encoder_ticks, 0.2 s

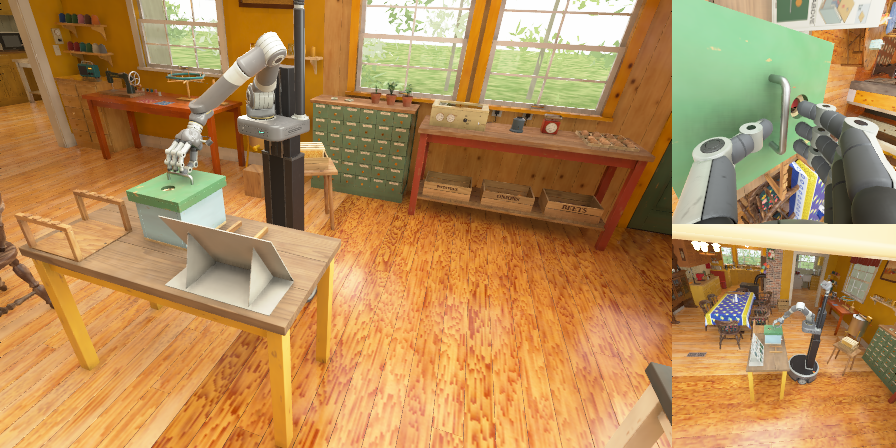R joints -60 51 -70 137 -39 -60 87, 594 26 280, 63 13 -77, 75 16 64, 30, tips 0 -28 176, 30 26 178, 0 26 178, -30 25 178. Torso joints 865. Base. Camera 1463 1311 844, -75 -44 -49, -53 85 4
1368,2627,1254,3606,1600,1360,3035,30,0,-28,176,30,26,178,0,26,178,-30,25,178,865,0,0,2048

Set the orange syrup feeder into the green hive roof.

1338,2601,1194,3634,1541,1350,3031,65,0,-48,176,30,46,178,0,46,178,-30,46,178,863,0,0,2048
